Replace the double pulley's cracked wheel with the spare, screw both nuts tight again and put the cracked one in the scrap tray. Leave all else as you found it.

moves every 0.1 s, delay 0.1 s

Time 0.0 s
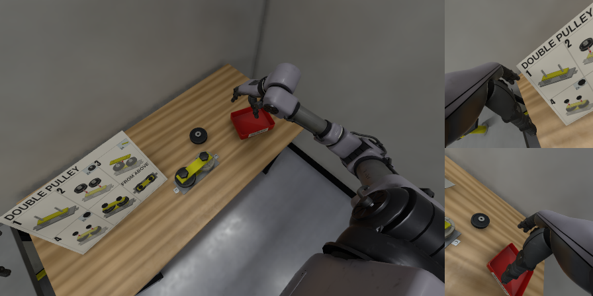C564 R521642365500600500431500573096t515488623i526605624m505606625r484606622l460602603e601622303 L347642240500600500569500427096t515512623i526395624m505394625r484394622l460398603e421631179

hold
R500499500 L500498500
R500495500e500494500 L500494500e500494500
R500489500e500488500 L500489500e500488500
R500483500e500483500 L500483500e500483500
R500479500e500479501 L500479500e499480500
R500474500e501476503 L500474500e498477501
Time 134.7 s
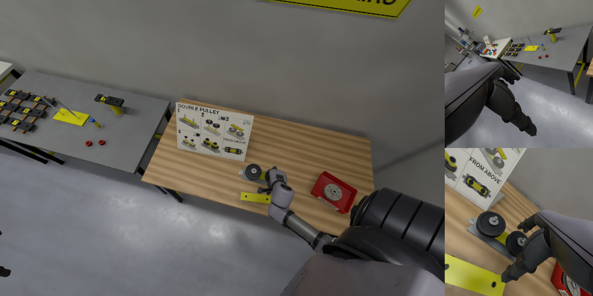C563 R560725312500600500521500598096t515489623i526603625m505605625r489541566l473538559e599643229 L351643243500600500568500427096t515512623i526395624m505394625r484394622l460398603e424632181

R469521467499495500500
R480531479
R491531490500499501500
R497523496
R501513499
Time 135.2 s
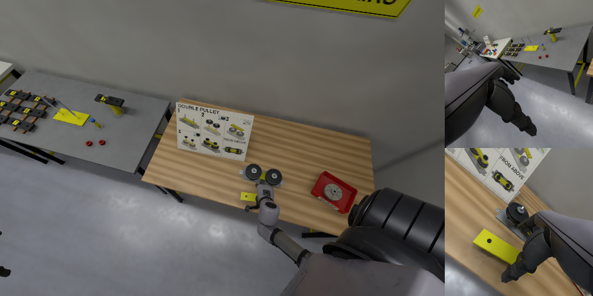C563 R548737299500600500515500599096t515489623i526603625m505605625r489541566l473538559e585645219 L351643243500600500568500427096t515512623i526395624m505394625r484394622l460398603e424632181

R500504501
hold
R500500500
R500501500t500506501i500499500m500498500
R500506499t500510501i500496500m500495500
R500511499t500512501i499494500m500492500
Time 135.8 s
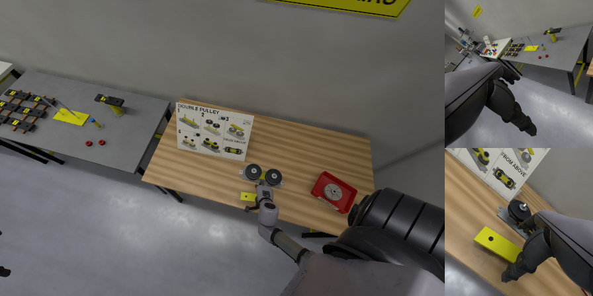C563 R549740299500600500515500599096t515491623i526602626m505605625r489541566l473538559e585646221 L351643243500600500568500427096t515512623i526395624m505394625r484394622l460398603e424632181

R500515499t500511500i499494499m500490500
R500515500500499500500t500510500m500489500
R500514500t500510500i500495499m500489500
R501510499t500511500i499493499m500490500
R500506500t500511500i499490500m500490500
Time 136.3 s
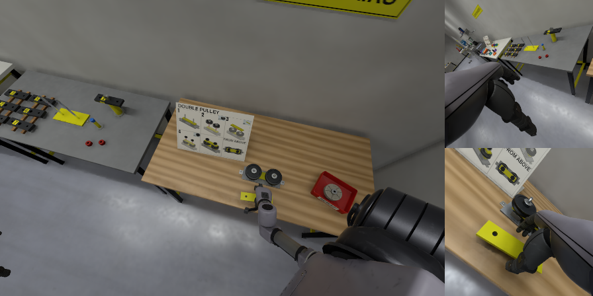C563 R549746299500600500515500599066t515509624i525591626m505589625r489541566l473538559e583647224 L351643243500600500568500427096t515512623i526395624m505394625r484394622l460398603e424632181

Rt500510500i499490500m500489500
Rt500509500i499490500m500489500
Rt500508500i499490500m500489500
Rt500496500i499489500m500499500
Rt500506498i500498499m500496498
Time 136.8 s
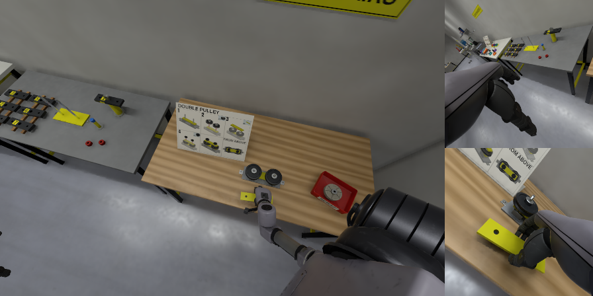C563 R548748299500600500515500599039t515521625i523575625m505575626r489541566l473538559e583648225 L351643243500600500568500427096t515512623i526395624m505394625r484394622l460398603e424632181

Rt502525493i499492498m500489496r500500498l500500498
Rt504541484i499485495m500482493r500500497
Rt505542482i499481495m500479492r500500497l500500497
R500498500t505542482i498479494m500477491r500500497
R500492500r500500497l500500498
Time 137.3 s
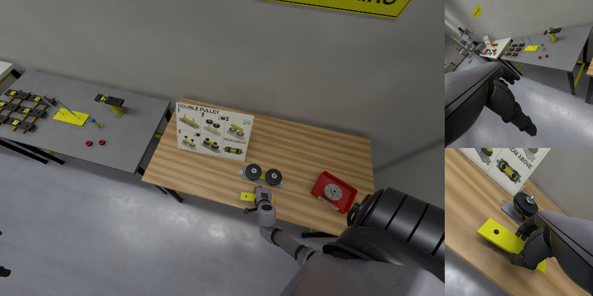C563 R548748299500600500515500599036t515523624i523574625m505574625r489541563l473538557e583648225 L351643243500600500568500427096t515512623i526395624m505394625r484394622l460398603e424632181

R500484500l500500498
R500474501t505542482r500501497l500500498
R500466502
R502464508500501500500r500501497l500501498
R505466516500502500500
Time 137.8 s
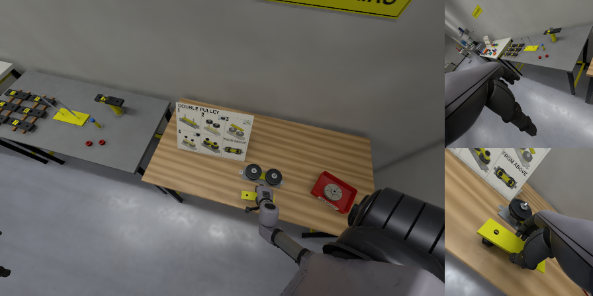C563 R549738299500600500515500599036t515523624i523574625m505574625r488542558l473538554e585645220 L351643243500600500568500427096t515512623i526395624m505394625r484394622l460398603e424632181

R510477529500503500500
R514487538500505499500r500501499l500501498
R516494546501506499500
R515497546501505500500
R514499540500504500500
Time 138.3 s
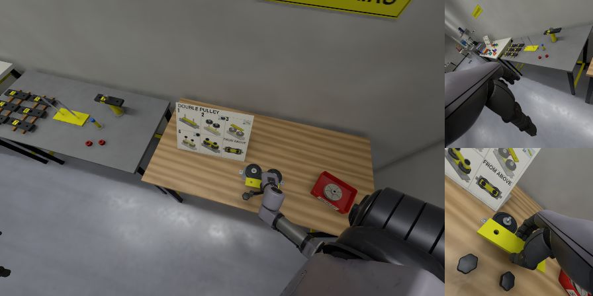C563 R554728314500600500521500598036t515523624i523574625m505574625r488543556l472539551e591646229 L351643243500600500568500427096t515512623i526395624m505394625r484394622l460398603e424632181

R512499533500504499500
R508502522500503499500
R504505512500502500500
R502504505
hold
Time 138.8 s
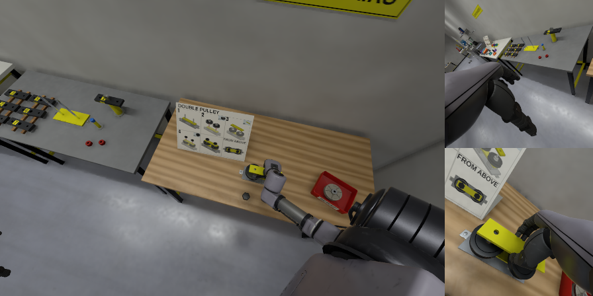C563 R560730329500600499527501596036t515523624i523574625m505574625r488543556l472540551e593648242 L351643243500600500568500427096t515512623i526395624m505394625r484394622l460398603e424632181

R500499500
hold
hold
R500500501
R500502501
R500503501
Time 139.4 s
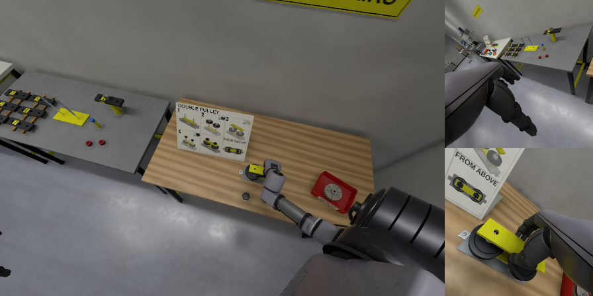C563 R560731329500600500527500596036t515523624i523574625m505574625r488543556l472540551e593648243 L351643243500600500568500427096t515512623i526395624m505394625r484394622l460398603e424632181

R500504501
R500504501
R500504500t507542481l500501500
R500504500
R500505500
